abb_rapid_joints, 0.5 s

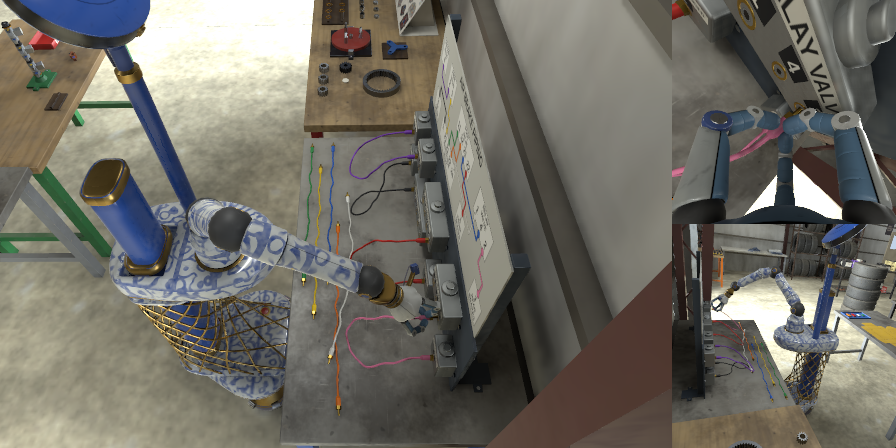R joints 58 44 44 91 -22 20 44, 666 -242 206, 64 2 -77, 40 -86 32, 8, tips 0 -14 133, 7 4 128, -12 9 133. Torso joints 572. Base. Camera 475 -745 1305, -4 59 -81, 100 3 -3
MoveAbsJ [58.2,43.7,43.7,90.7,-21.8,20.2,44.3], vmax, fine, tool0;
g_MoveTo 8.3;
Set_thumb [0.0,-13.6,133.0];
Set_index [7.1,3.5,128.1];
Set_middle [-12.0,9.0,133.5];
Set_torso [572.5];
Set_base [0.0,0.0,0.0];

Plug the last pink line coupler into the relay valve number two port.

MoveAbsJ [59.5,44.0,44.6,92.5,-21.9,15.5,43.5], vmax, fine, tool0;
g_MoveTo 0.0;
Set_thumb [0.0,-7.2,129.0];
Set_index [5.3,2.8,128.0];
Set_middle [-4.2,3.8,127.4];
Set_base [0.2,0.0,0.0];
